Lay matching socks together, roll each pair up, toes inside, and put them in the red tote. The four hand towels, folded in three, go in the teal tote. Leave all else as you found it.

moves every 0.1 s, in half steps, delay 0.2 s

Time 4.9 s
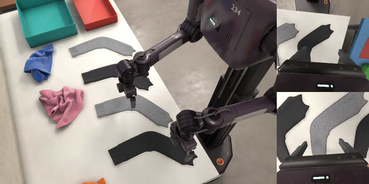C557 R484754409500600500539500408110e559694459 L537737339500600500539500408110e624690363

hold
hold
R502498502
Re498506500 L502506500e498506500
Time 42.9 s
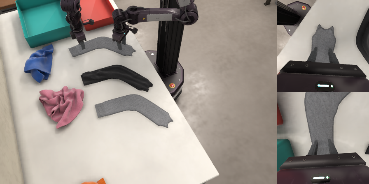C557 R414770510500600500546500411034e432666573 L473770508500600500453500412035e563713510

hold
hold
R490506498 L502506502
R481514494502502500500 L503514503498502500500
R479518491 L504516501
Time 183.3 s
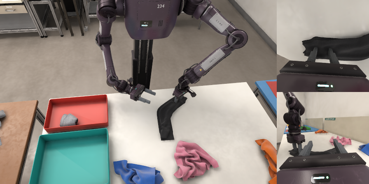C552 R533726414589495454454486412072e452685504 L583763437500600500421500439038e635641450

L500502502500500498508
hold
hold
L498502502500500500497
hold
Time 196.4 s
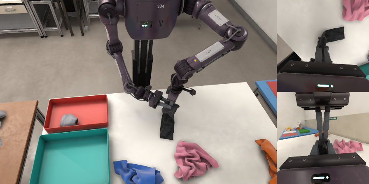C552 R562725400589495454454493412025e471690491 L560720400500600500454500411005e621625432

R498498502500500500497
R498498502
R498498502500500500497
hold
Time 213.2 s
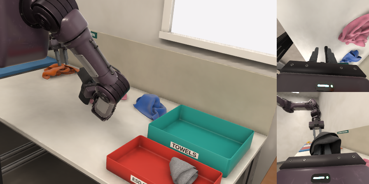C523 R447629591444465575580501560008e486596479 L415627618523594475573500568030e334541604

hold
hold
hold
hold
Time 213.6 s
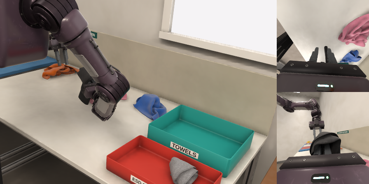C523 R447629592444465575580500560008e486596480 L415627618523594475573500568030e334541604

R501496496
hold
hold
hold
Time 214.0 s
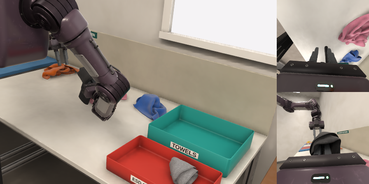C523 R447629591444465575580500560008e486596479 L415627618523594475573500568030e334541604

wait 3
R498500496504504493500 L501498496500500500540
R498500496511506485500 L503498494500500500540
R500500497516506479500 L504500493501498501540
R500502497518508474500 L505500491503498500540
R500504497520508472500 L508500491501498501540
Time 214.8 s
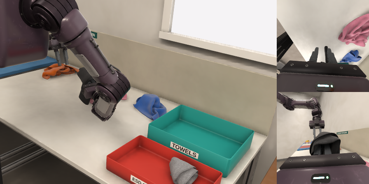C523 R447629591444466575581494558008e487596480 L415627617523594474573500568030e335541604

R500504497521508471500 L505500491501498501540
R500502497521510471500 L505500491501500501540
R500502497520510472500 L505500491501500501540
R498504496520508472500 L508500491501498501500
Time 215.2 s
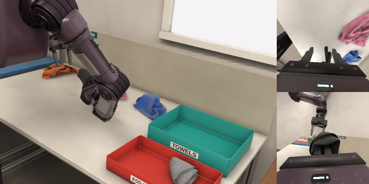C523 R447630591441467574581469551008e486595483 L417628616523594476572500569070e335541604

R500502497521508471500 L508500491501498501500
R500504497521508471500 L505500491501498501500
R500504497523508472500 L505500491503498503500
R498504496523508472500 L507500493
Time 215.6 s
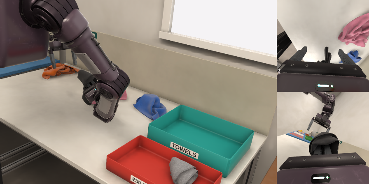C523 R446631591439468573574445538008e486595485 L418628615522595477572500570110e336541604

R498502496523508472500 L508500491
R500502497521506473500 L505500491501498501500
R500502497521506473500e483502522 L505500491
R498502496523508472500 L505500491503498500500
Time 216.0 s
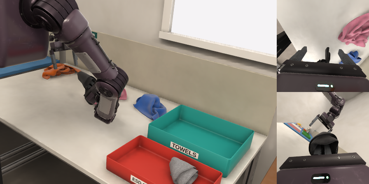C523 R446633591437469571562425523008e485594488 L419629614521595478571500570110e338542605

R498502496524508473500e474506525 L505500491
R498502496524506473500 L507500490501500501500
R500502497524508473500e470508521 L508500491501498501500
R500502497524508473500 L507500493501498501500
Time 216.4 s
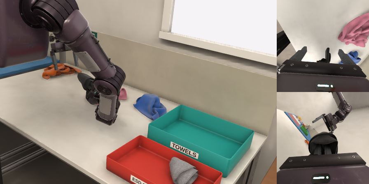C523 R446634591434470569546411506008e482595492 L421629613521596480570499571110e338542605

R497502494524506473500 L507500493503498503500
R498502496524506473500 L507500493
R500500497523506475500e456510519 L505500491
R499498499520506481500e442510526 L504500493
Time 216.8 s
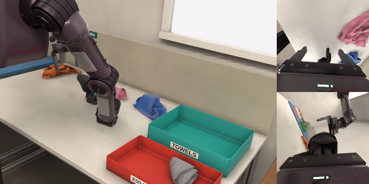C523 R446635591432472567527405487008e476596495 L422630612520596482569500572110e340542605

R497500497513504485500e445508523 L503500494501500501500
R497500494
R500496494501502499500 L501498496
hold
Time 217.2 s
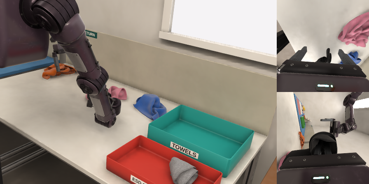C523 R446636592430473566511405472008e466598500 L423630611519596482569500573110e341542605

hold
hold
hold
hold
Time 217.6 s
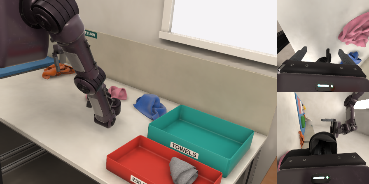C523 R446636591431473567510405471008e465598500 L423630611519597482569500573110e341542605

R498494496
hold
R498496496
hold
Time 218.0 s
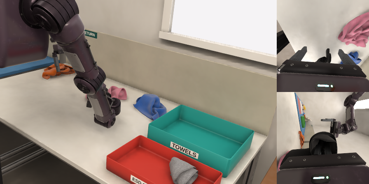C523 R446636592430473566510405471008e464598500 L423630611519597482569500572110e341542605

hold
hold
hold
hold
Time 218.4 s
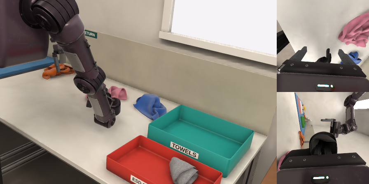C523 R446636592430473566510405471008e464598500 L423630611519597482569500573110e341542605

hold
hold
L512502487504498504500
L526508477510498509500
L538516467515500516500e578498509
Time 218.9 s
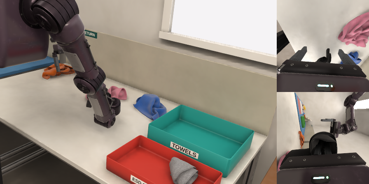C523 R446636592430473566510405471008e464598500 L423630611519597483569500573110e341542605

L548520462518500519500
L548518462519500520500
L538518467519500520500e607488492
L530518473515500516500e593486487
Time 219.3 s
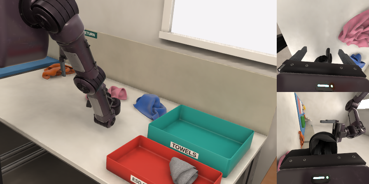C523 R446636592431473567510405471008e465598500 L432634604507600494568500573110e355542607

R497496494501500499500e497498503 L526516477512500511500e576490485
Re497500503 L523516478509500508500e566492484
R497496497 L520516481507500507500e560498481
L518516484507500507500
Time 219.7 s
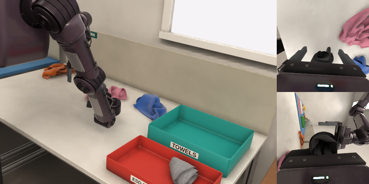C523 R446636591430473566510405471008e464598500 L440638599495600504568500573110e374540605

L515514486507500507500
L509510490506500505500
L503508494e522498490
L499504499501500501500
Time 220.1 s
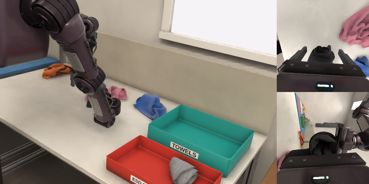C523 R446636591430473566510405471008e464598500 L444642596490599510568500573110e385541601

hold
hold
hold
hold
L498498496500500500494
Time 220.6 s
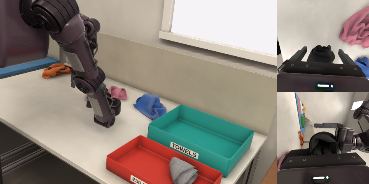C523 R446636591430473566510405471008e464598500 L444643596489599511568500573110e388540600

hold
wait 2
L499498499500500500494
hold
L499498499500500500494
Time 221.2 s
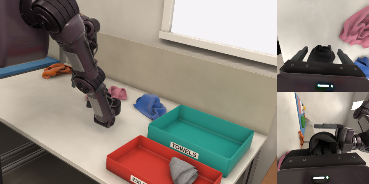C523 R446636591430473566510405471008e464598500 L444643595489599510568500573100e388540600

hold
L499498499500500500494
hold
L500500497500500500494
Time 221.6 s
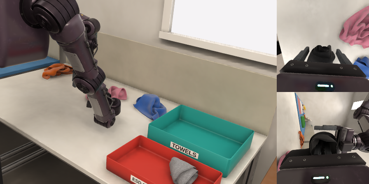C523 R446636591430473566510405471008e464598500 L444643595489599510568500573088e387540600

hold
L497498497501500499494
hold
L499498499500500500494
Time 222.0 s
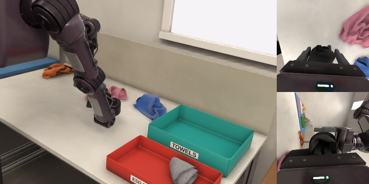C523 R446636591430473566510405471008e464598500 L444643595489599510568500573076e388540600

hold
L500500497500500500494
hold
L500498497500500500494
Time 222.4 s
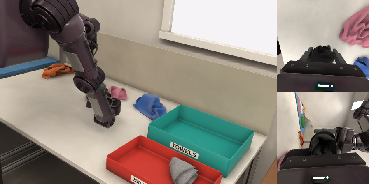C523 R446636591430473566510405471008e464598500 L444643596489599510568500573065e387540600

hold
L499498499500500500494
hold
L499498499500500500494
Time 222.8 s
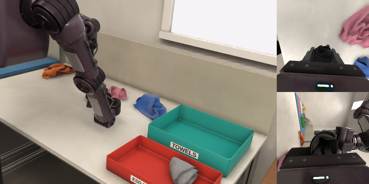C523 R446636591430473566510405471008e464598500 L444643595489599510568500573053e387540600

hold
L500498500501500499494
hold
L500498497500500500494
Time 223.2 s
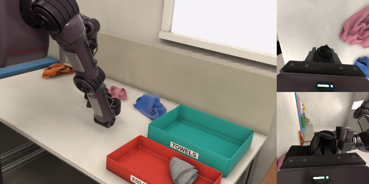C523 R446636591431473567510405471008e464598500 L444643595489599510569500573042e387540600

hold
L501498499500498500494
hold
L501498499501500499494
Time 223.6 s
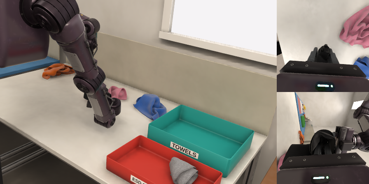C523 R447636591431473567510405471008e464598500 L443643595488599510569501573034e387540600

hold
L501498499500500500494
hold
hold
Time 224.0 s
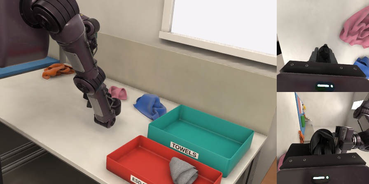C523 R447636591431473567510405471008e464598500 L443643595489599510569500573030e387540600

hold
L501498499501500499494
hold
hold
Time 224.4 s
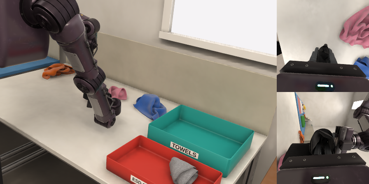C523 R447636591431473567510405471008e464598500 L443643596489599511569500573028e387540600

L503498497500498500500
L503498497500498500494
hold
hold
hold
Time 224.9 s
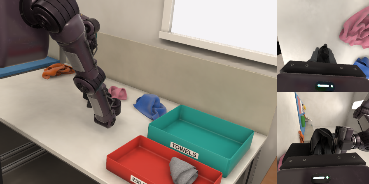C523 R447636591431473567510405471008e464598500 L443643596489599511568500573027e387540600

L501498496500500500494
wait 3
R494496497500498500510 L504498496500500500494
R494496497500498500506
L503498494499498499504
R493494499 L501498496
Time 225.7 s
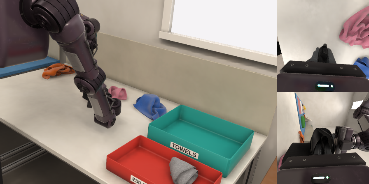C523 R447636591430473566510405471008e464598500 L443643596488599511569500573025e387540600

L501498496500500500500
L501498493500500500504
hold
L502498491499500499504
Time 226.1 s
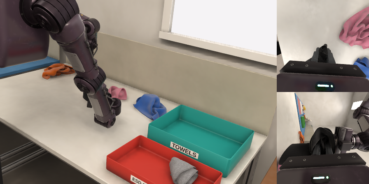C523 R446636591430473566510405471013e464598500 L443643596488599511568500573021e387540600

hold
L501498493
L501498493500502500500
hold
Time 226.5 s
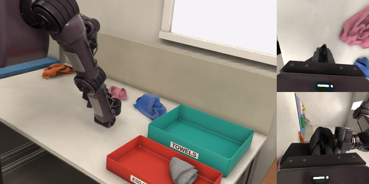C523 R446636591430473566510405471013e464598500 L443643596488599511568500573021e387540600

hold
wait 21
R496496499
R497496497
R500498494 L501498493499500499504
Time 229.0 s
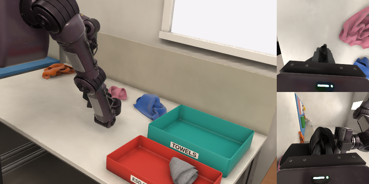C523 R446636591430473566510405471013e464598500 L443643596488599511568500573020e387540600

R501498493
R502498491 L501498493500500500500
R505500491 L500498494500500500504
R507500490 L497498497
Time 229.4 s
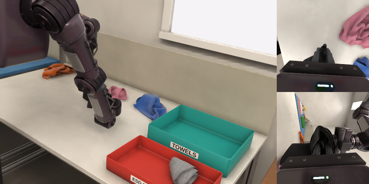C523 R447636590430472566510405471014e465598500 L444643596489599511568500573019e387540600

R508500488 L494498500500500500504
R511502488 L493496502
R511502488 L492496503501500501504
R511502485 L490496505
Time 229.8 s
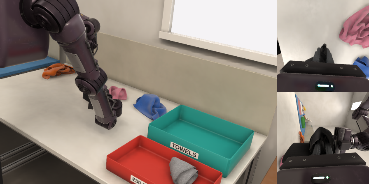C523 R448637589430472566510405471014e466598498 L444643596489599511568500573016e387540600

R511502485 L490496505500500500504
R509500487 L490496505
R506500487e499502499 L489494506
R509502487e494504500 L486494509
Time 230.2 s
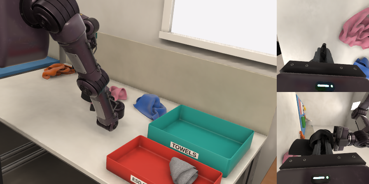C523 R451638587430473566510405471014e468599497 L442642597488599511568500573015e386540601

R508500488e496502499 L485494511
R508500488e499500499 L482492514
R508500488e497500500 L478490518
R509500487e496500502 L474488523
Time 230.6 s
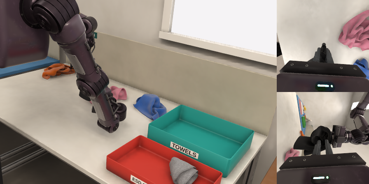C523 R453639584430473566510405471014e467599496 L440641599489599511568500573015e383539602

R508500488e494500503 L473488524
R505500491e496500504 L475490518
R504500493e497500503 L481492512
R503498494
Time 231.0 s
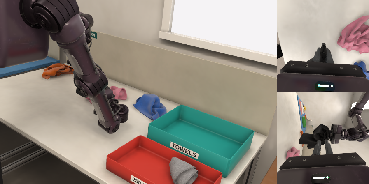C523 R455639582430473566510405471014e466600496 L435639604489599511568500573015e377537604

L497498500
hold
L500498497
hold
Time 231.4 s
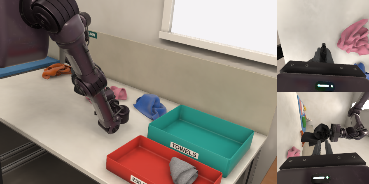C523 R456640582430473566510405471014e466600496 L432638606489599511568500573015e375536605

hold
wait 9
R500496494492500506500e507500495 L501498496
R502496491482498514500 L501500493499500499500
R504494490480496517500e512500492 L501500490
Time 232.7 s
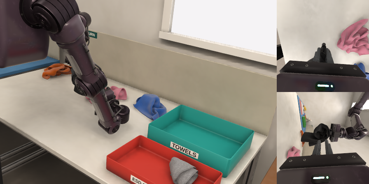C523 R456640582430473566510405471014e466600496 L432638606489599511568500573015e375536605

R505494491478496518500e517498491 L502500489500498497500
R505494491477496520500e539492481 L504500490500498497500
R502492491474494523500e569482474 L504500490499500499500
R505494488471494523500e582470477 L502500489497500497500
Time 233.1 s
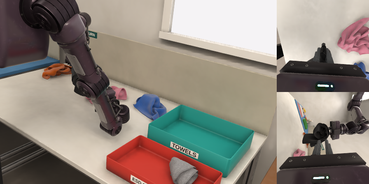C523 R457639581432475568522403486014e468600495 L433639605490599510568500573015e375537605

R508498485469496526500e580462480 L504500487
R509496484465496530500e574460475 L504500487497498497500
R506496484463496532500e562464470 L502500486
R505494486463496532500e551468468 L502500486498498496500
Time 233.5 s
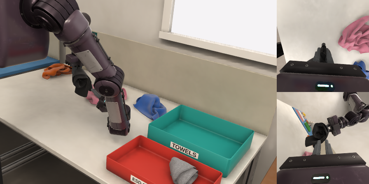C523 R459639579433478571539408508014e485594490 L434639603491599508568500574015e375537605

R504492487462494533500e539474468 L503500484
R506492487464496534500e530478473 L505500486497498497500
R508494488464498534500e526482477 L505502486497498497500
R508498488464498534500 L504502487498500496500
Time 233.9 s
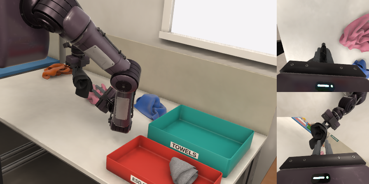C523 R461638576436483575561430537014e499585481 L435639599493600506567500574015e375538605

R508496488466498534500 L504500487498500496500
R506496487466498534500 L502500486497498497500
R506494487465500536500 L502502486497498497500
R508494488465502536500 L504502487
